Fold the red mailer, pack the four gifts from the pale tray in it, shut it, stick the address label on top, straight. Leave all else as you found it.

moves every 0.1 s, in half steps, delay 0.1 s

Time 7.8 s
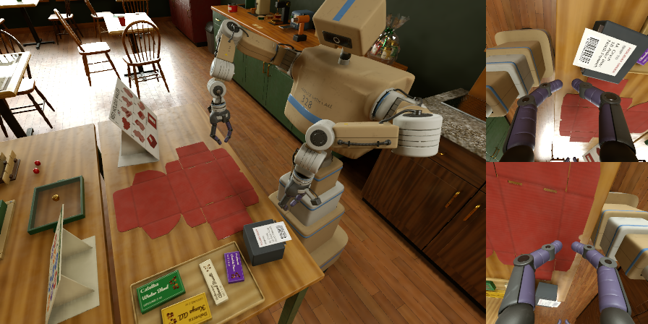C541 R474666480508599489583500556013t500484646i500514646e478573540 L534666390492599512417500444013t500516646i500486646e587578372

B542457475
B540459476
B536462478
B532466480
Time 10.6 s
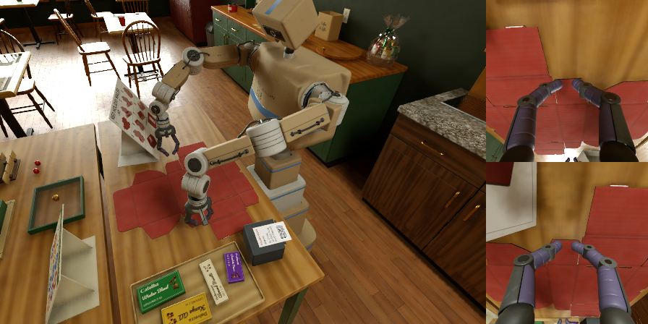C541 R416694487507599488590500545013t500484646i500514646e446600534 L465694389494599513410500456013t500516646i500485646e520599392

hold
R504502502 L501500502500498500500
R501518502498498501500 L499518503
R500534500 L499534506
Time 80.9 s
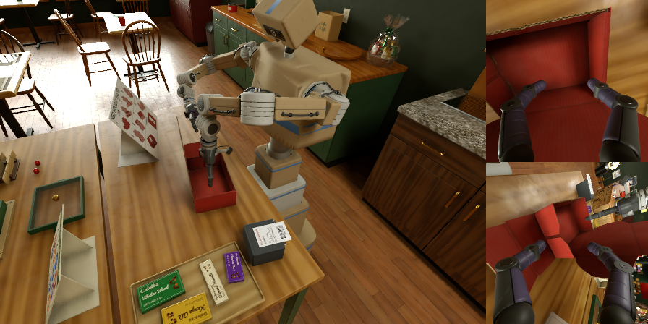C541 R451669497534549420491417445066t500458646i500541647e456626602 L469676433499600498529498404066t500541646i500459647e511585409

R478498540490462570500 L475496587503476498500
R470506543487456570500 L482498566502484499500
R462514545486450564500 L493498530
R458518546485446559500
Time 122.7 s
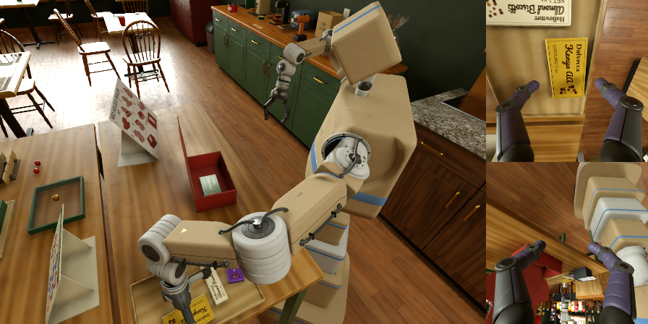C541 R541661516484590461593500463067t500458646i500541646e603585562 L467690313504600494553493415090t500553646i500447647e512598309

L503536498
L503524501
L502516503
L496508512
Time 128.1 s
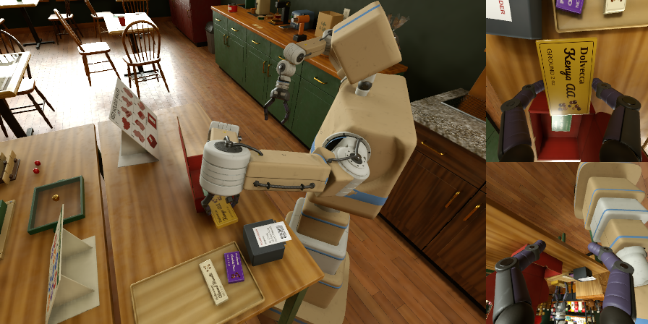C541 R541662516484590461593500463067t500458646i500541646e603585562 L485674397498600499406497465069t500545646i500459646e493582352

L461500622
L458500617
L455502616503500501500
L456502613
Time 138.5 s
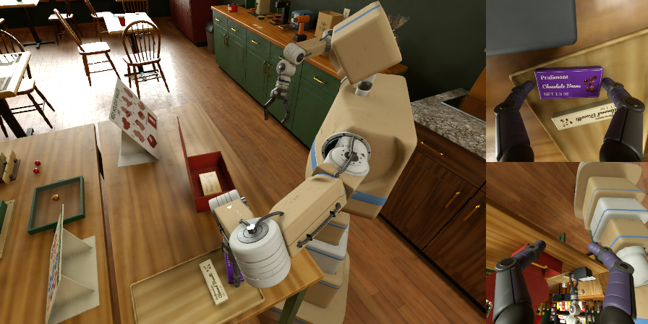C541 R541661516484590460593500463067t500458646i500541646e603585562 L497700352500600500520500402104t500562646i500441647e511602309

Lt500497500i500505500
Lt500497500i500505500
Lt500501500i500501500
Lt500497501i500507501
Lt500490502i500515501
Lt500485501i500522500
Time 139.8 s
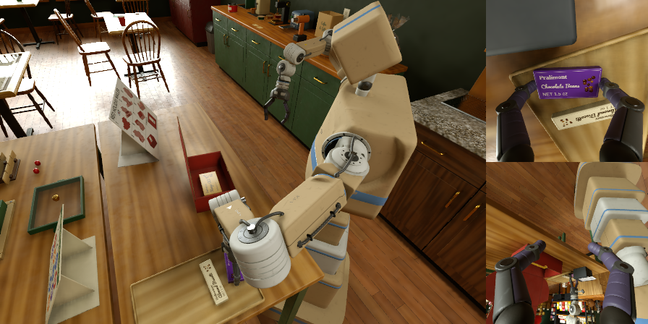C541 R541661516484590460593500463067t500458646i500541646e603585562 L497700352500600500520500402094t500557646i500446647e512601309

L502438506
L497406518
L490414551500496500500
L480440588499494498500
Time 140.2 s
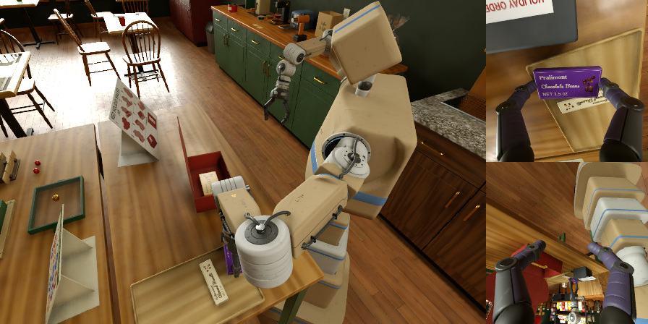C541 R541661516484590461593500463067t500458646i500541646e603585562 L496685356499600501521501402094t500557646i500446647e511596309

L474458612499494498500e423448606
L475468613499492498500e434450616
L476470615500492500500
L476472615501492502500
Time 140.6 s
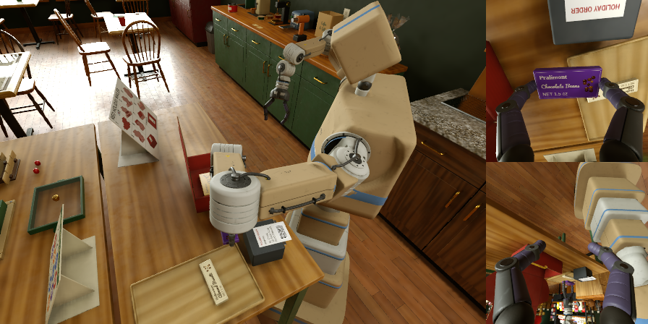C541 R541662516484590461593500463067t500458646i500541646e603585562 L490678380500600499526499404094t500557646i500446647e497587332

L472478613
L466484614502496499500e477480617
L463492609e489480616
L458496610e496492616
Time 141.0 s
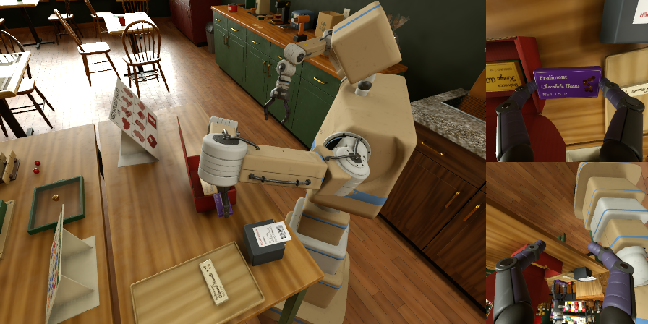C541 R541662516484590461593500463067t500458646i500541646e603585562 L483675403501600499529499404094t500557646i500446647e492583356

L458500610e501508618
L457502611e510516619
L455502609502500503500e522520624
L457504603
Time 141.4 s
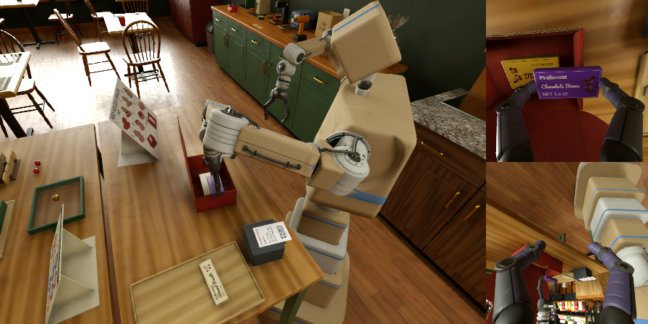C541 R541662516484590461593500463067t500458646i500541646e603585562 L474676427501600499529499404094t500557646i500446647e494585381

L465500584
L473500562
L484498531
hold
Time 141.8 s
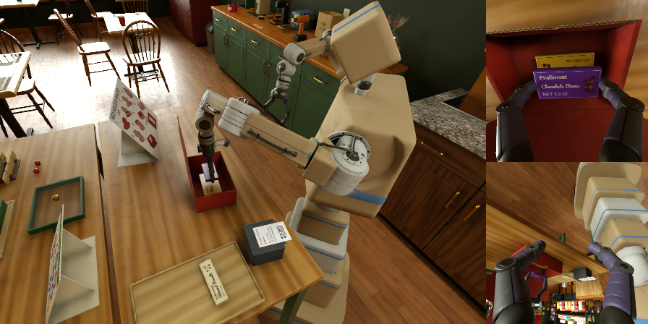C541 R541662516484590460593500463067t500458646i500541646e603585562 L468676441501600499529499404094t500557646i500446647e501590399

hold
hold
hold
hold
L504498495
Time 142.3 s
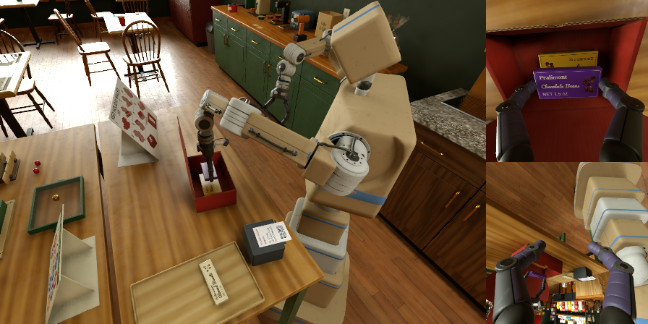C541 R541662516484590460593500463067t500458646i500541646e603585562 L468676441500600500529500404094t500557646i500446647e501590399

L505498492
hold
hold
hold
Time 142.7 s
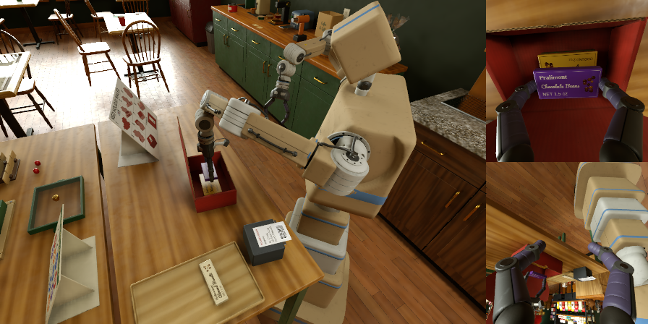C541 R541662516484590460593500463067t500458646i500541646e603585562 L468676441500600500529500404094t500557646i500446647e501590399

L503520493500496500500
L505544492500494500500
L505556492500494500500
L503552493
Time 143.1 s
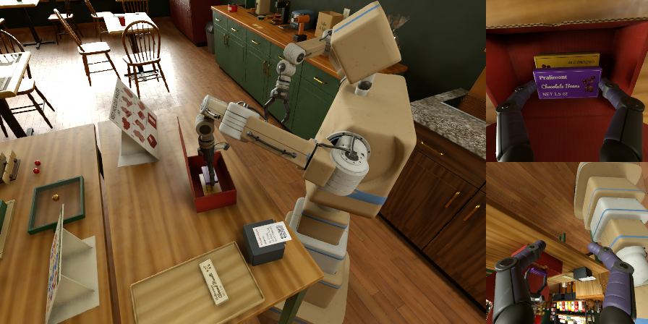C541 R541662516484590460593500463067t500458646i500541646e603585562 L468684440500600499532499405094t500557646i500446647e500595399

L504540495
L503526498
L503514498
L502508496
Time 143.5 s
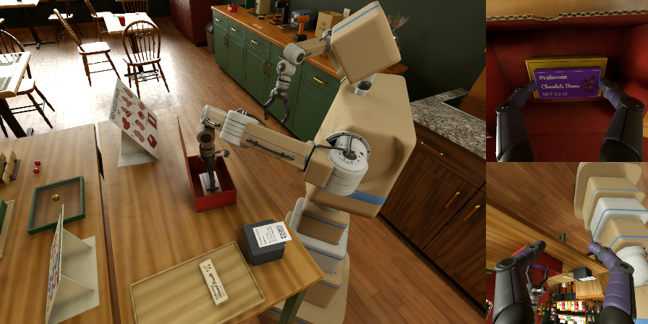C541 R541662516484590460593500463067t500458646i500541646e603585562 L468691440500600499532499405094t500557646i500446647e500600400

hold
L502500496
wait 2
Lt500489501i500517500
Lt500496500i500506500
Lt500501500i500499500
Lt500503500i500497500
Lt500505500i500495500
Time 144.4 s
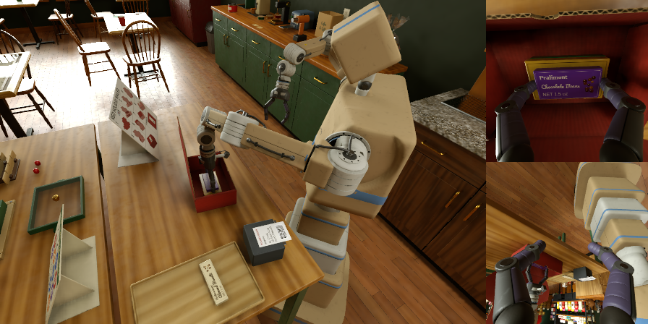C541 R541662516484590460593500463067t500458646i500541646e603585562 L468692440500600500532500405098t500559646i500445646e500600400

Lt500506500i500491500
Lt500503500i500490500
Li500492500
Lt500499500i500498500
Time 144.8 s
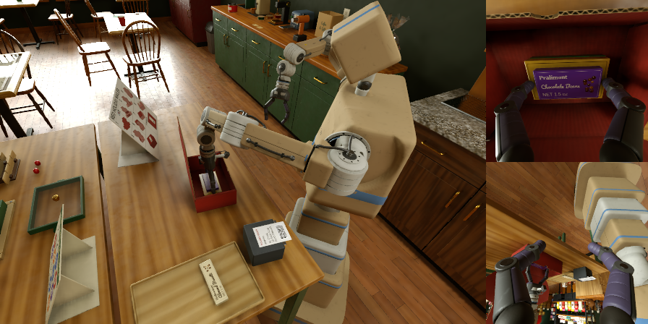C541 R541662516484590460593500463067t500458646i500541646e603585562 L468692440500600500532500405112t500565646i500436647e500600400

Li500502500
L504488495
L503448493
L506408487
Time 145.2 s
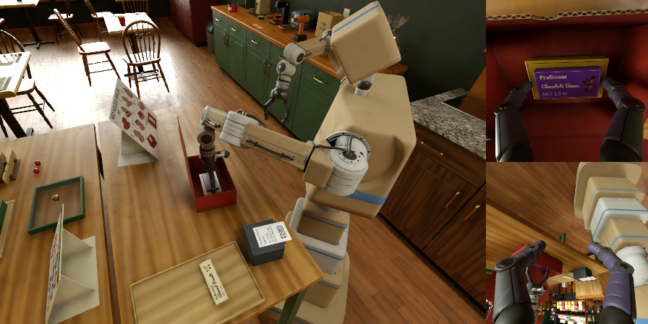C541 R541662516484590460593500463067t500458646i500541646e603585562 L468688440500600499532500405111t500564646i500437647e500598399

L518404458
L533428425
L540458399e468456386
L544480387e479462385
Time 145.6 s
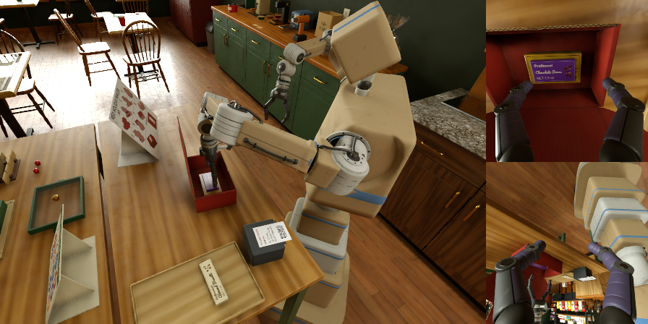C541 R541661516484590460593500463067t500458646i500541646e603585562 L473673427499600500532500405111t500564646i500437647e494585380

L548492382e488472384
L550496381e496484386
L545496381498506497500
L540500380498514497500
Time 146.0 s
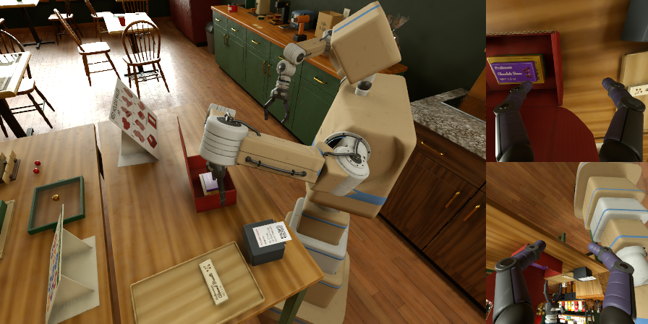C541 R541662516484590460593500463067t500458646i500541646e603585562 L483672404499600500531500405111t500564646i500437647e493580355

L528508380499532498500
L515518382499550498500
L502522392499562498500
L495524399499566498500
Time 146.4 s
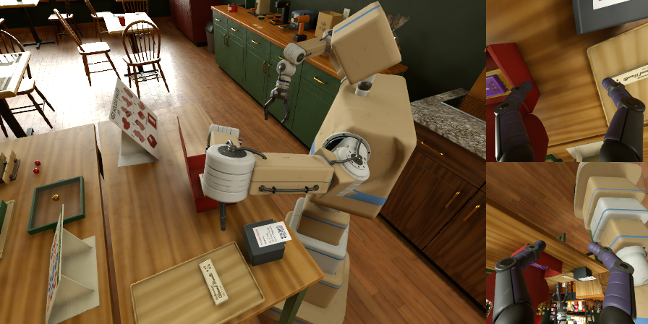C541 R541661516484590460593500463067t500458646i500541646e603585562 L486675380500600500500500400111t500564646i500437647e498583333

L492522406499568498500
L492522406498568501500
L492522406498568501500
L491522408498568501500
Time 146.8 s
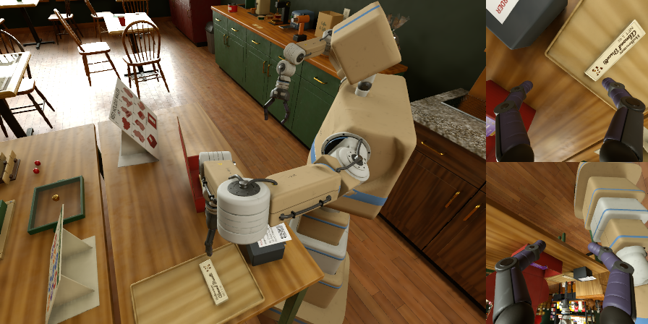C541 R541661516484590460593500463067t500458646i500541646e603585562 L484680361500600500454500411111t500564646i500437647e506589317

L490524407500570500500
L491522411498566501500
L493518422498558501500
L496514441498546501500
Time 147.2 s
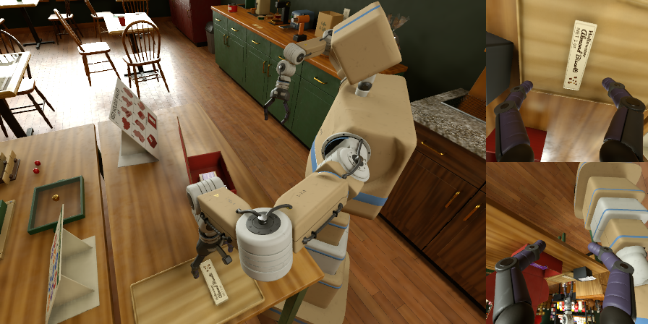C541 R541661516484590460593500463067t500458646i500541646e603585562 L482685343501600501419501442111t500564646i500437647e515595306

L500506467498528501500
L502500489
hold
hold
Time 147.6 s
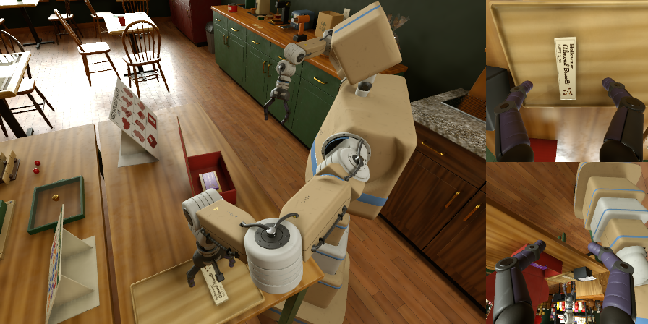C541 R541661516484590460593500463067t500458646i500541646e603585562 L482687338500600500412500452111t500564646i500437647e517596305

hold
hold
L501496502
L500496504
hold
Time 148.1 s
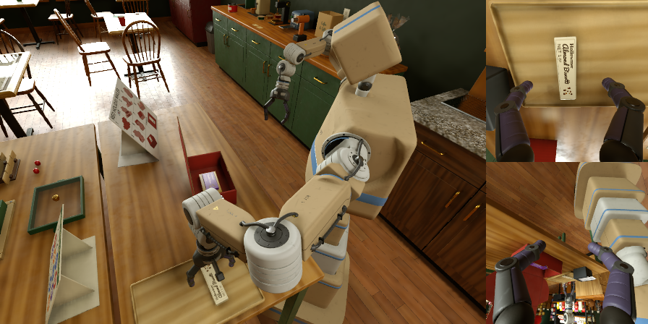C541 R541661516484590461593500463067t500458646i500541646e603585562 L481687338500600500412500452111t500564646i500437647e516596305

hold
hold
L503500501t500490500i500511500
L503502501t500488500i500512500
L503504501i500512500
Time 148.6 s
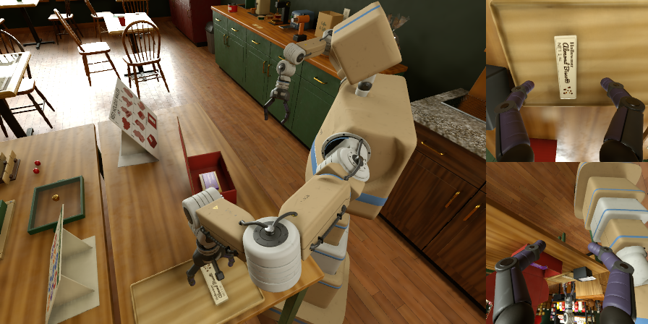C541 R541661516484590461593500463067t500458646i500541646e603585562 L481687339500600500412500452095t500556646i500445647e516596305

L502504499t500494500i500512500
L502506499t500496500i500512500
L503504501t500495500i500505500
L501504502t500493500i500505500
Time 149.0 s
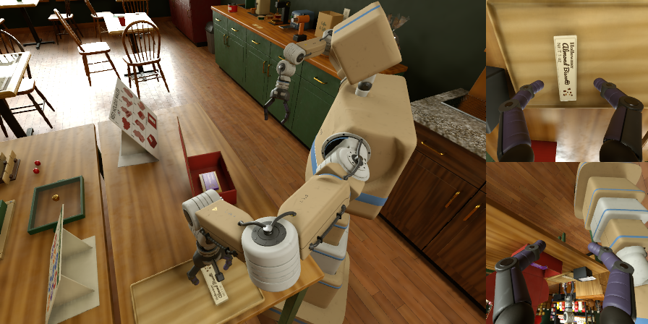C541 R541661516484590461593500463067t500458646i500541646e603585562 L481689339500600500412500452075t500549646i500457647e516596305

L501504502t500492500e496510500
L503504501t500500501i500506500
L503504501t500488499i500524496
L503504501501500502500t500495500i500506499
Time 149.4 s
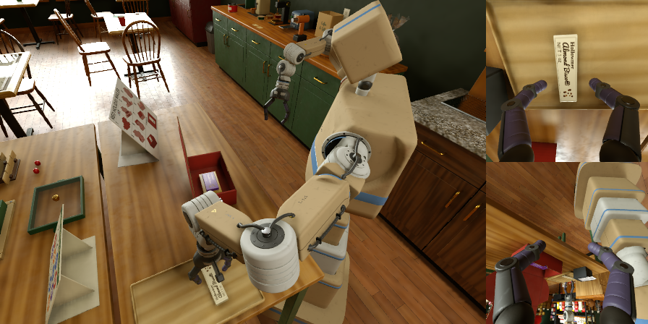C541 R541661516484590461593500463067t500458646i500541646e603585562 L481690339500600500412500452060t500542646i500466646e515598305

L503504501t500483497i500516496
L503504501t500503501i500488502
L503504501t500505501
L503504501
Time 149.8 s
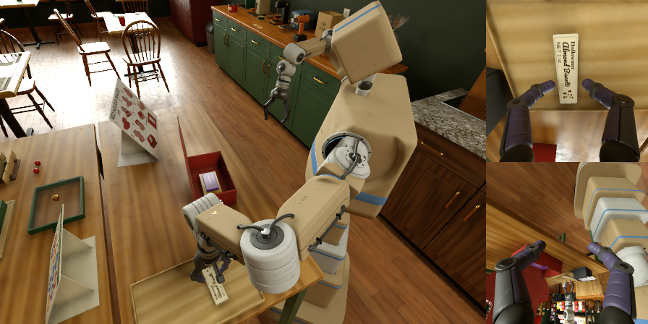C541 R541661516484590461593500463067t500458646i500541646e603585562 L481692339500600500412500452054t500537646i500466646e515598305

L503508501t500503500
L502522499
L502538499
L500534500e489518509
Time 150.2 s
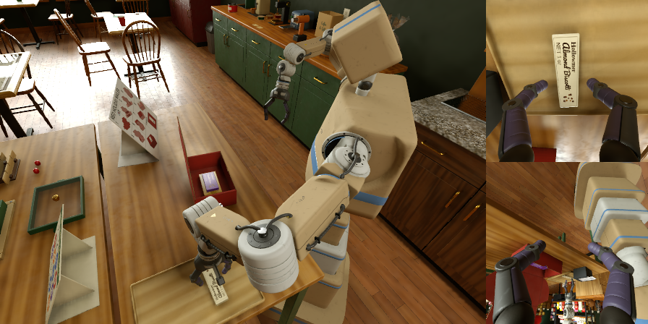C541 R541661516484590461593500463067t500458646i500541646e603585562 L481697339500600500412500452062t500540646i500461647e514599306

L501522502e494518506
L503508501
hold
hold
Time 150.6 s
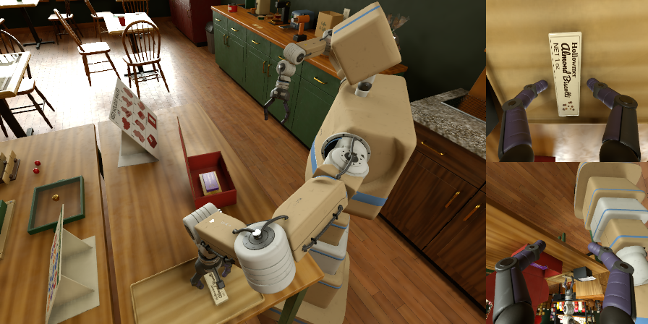C541 R541661516484590461593500463067t500458646i500541646e603585562 L481700339500600500412500452062t500540646i500461647e514602307

hold
Lt500495500i500505500
hold
Lt500495500i500505500
Lt500495500i500505500
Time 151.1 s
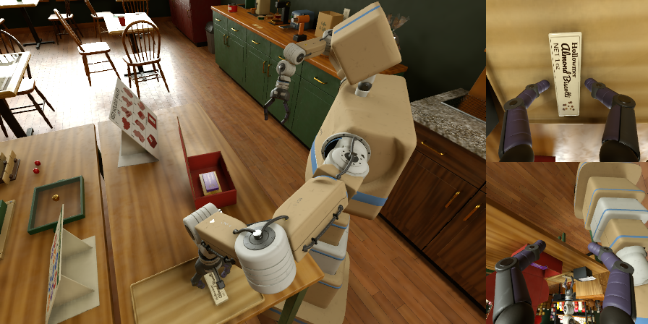C541 R541661516484590460593500463067t500458646i500541646e603585562 L481700339500600500412500452053t500535646i500465647e514602307

Lt500495500i500505500
Lt500495500i500506500
Lt500495500i500506500
Lt500495500i500506500
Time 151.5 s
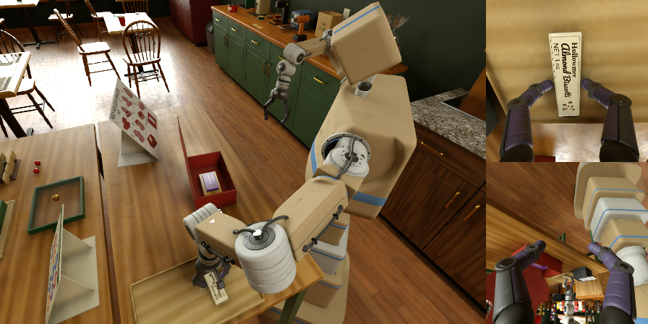C541 R541661516484590460593500463067t500458646i500541646e603585562 L481700339500600500412500452041t500529646i500472647e514602307

Lt500495500i500506500
Lt500499499i500502499
Lt500494498i500509497
Lt500489497i500517495
Lt500486496i500521493
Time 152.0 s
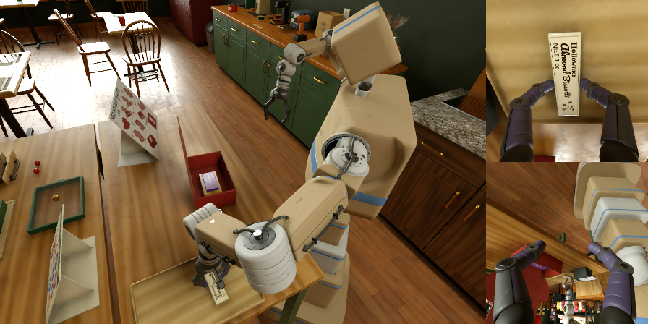C541 R541661516484590460593500463067t500458646i500541646e603585562 L481700339500600500412500452036t500527646i500474647e514602307

hold
Lt500486496
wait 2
L503490501
L501476502
L502438506
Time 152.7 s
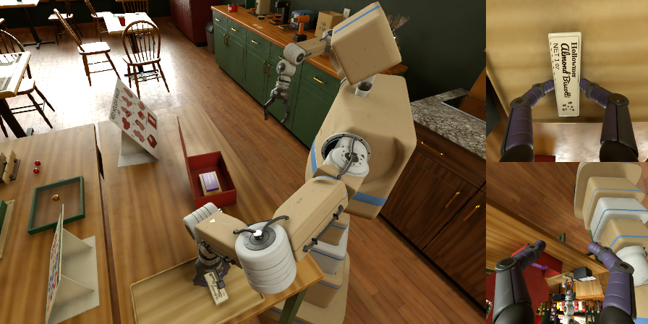C541 R541661516484590460593500463067t500458646i500541646e603585562 L481698339500600500412500452034t500526646i500475646e514601306

L505408518
L510416553500504500500
L514444589499510498500
L513464610499512498500e437460569
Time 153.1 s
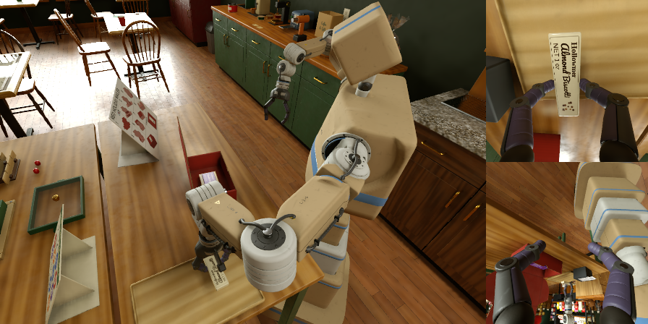C541 R541661516484590461593500463067t500458646i500541646e603585562 L482683349499600500411499455034t500526646i500475646e512596309

L514474615499512498500e436456581
L516474615500512500500
L517476617502512499500e447464595
L515476616502510499500e453464601
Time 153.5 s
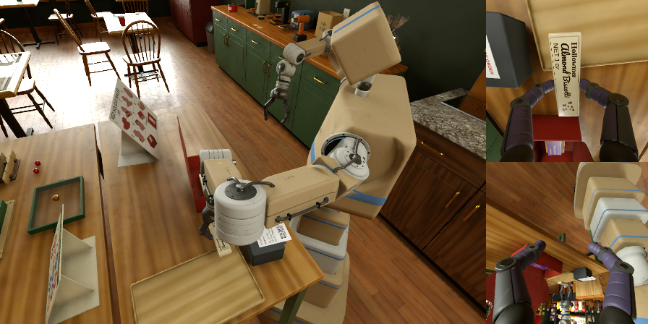C541 R541661516484590461593500463067t500458646i500541646e603585562 L485678373499600500407499462034t500526646i500475646e499588327

L511478614502510499500e462468607
L502484615502508499500e469480608
L489488616502506499500e475492610
L475492613e484498612
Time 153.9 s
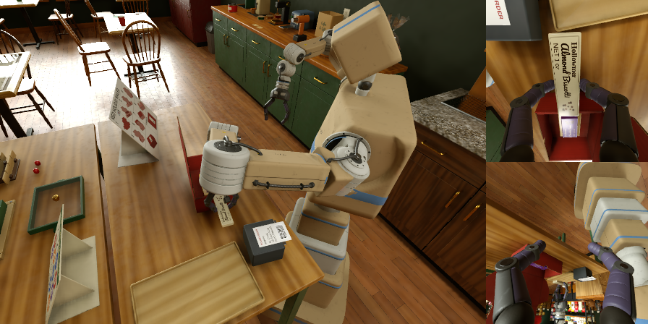C541 R541662516484590461593500463067t500458646i500541646e603585562 L485675398500600500405500468034t500526646i500475646e493583350

L467496609501502502500
L460500608
L457500608
L458500605
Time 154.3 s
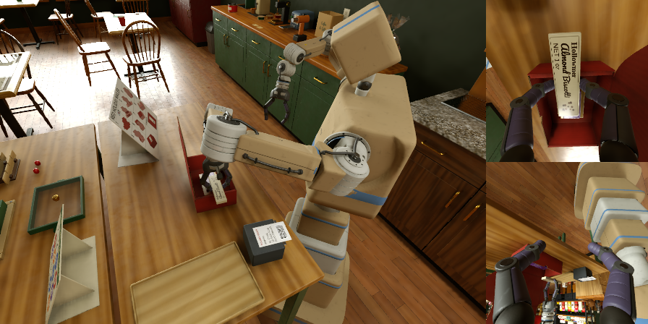C541 R541662516484590461593500463067t500458646i500541646e603585562 L477675421500600499405500468034t500526646i500475646e492585374

L458502602
L467502585
L475498558
L486498530
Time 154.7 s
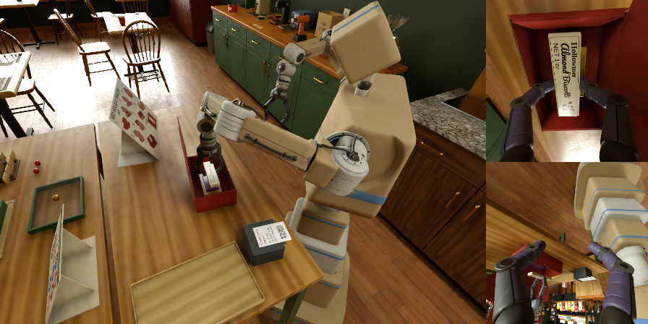C541 R541662516484590460593500463067t500458646i500541646e603585562 L470676439500600499405500469034t500526646i500475646e499589396

L494496509
hold
hold
hold
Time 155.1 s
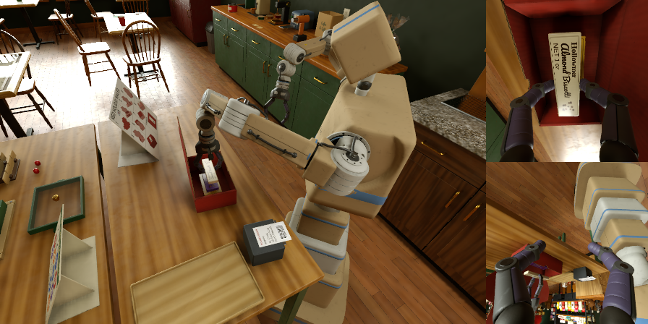C541 R541662516484590460593500463067t500458646i500541646e603585562 L469676441499600500405499469034t500526646i500475646e500590398

L502498496
L503498493
L504500491
hold
L504498495
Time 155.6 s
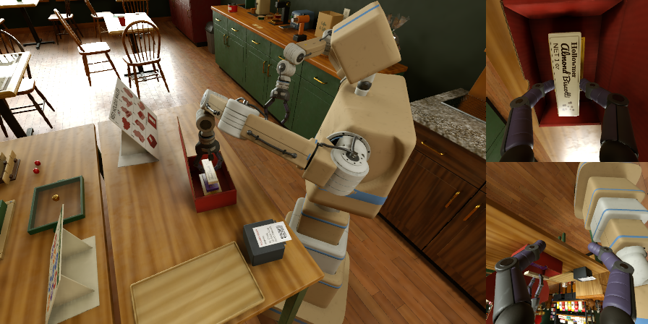C541 R541662516484590460593500463067t500458646i500541646e603585562 L469676440499600500405499468034t500526646i500475646e500590397

hold
hold
L502532496
L501562497
L502560496
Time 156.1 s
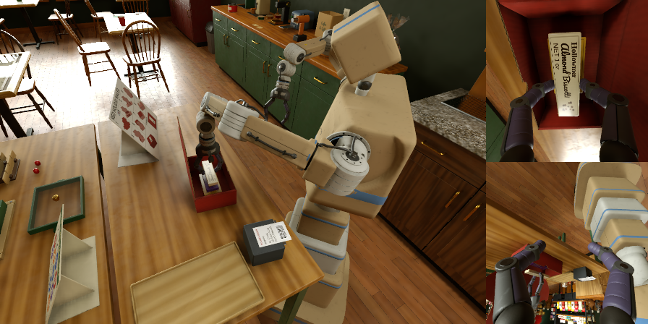C541 R541662516484590460593500463067t500458646i500541646e603585562 L469683440500600500405500468034t500526646i500475646e500594398

L502532496
L502514496
L502508496
hold
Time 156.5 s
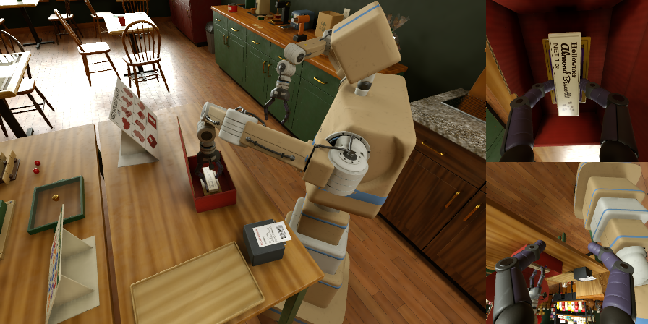C541 R541662516484590460593500463067t500458646i500541646e603585562 L469688440499600500405499468034t500526646i500475646e500598399

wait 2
Lt500493498i500510497
Lt500501500i500501500
Lt500502500i500498500
Lt500504500i500496500
Lt500507500i500492500
L503498498502502499500
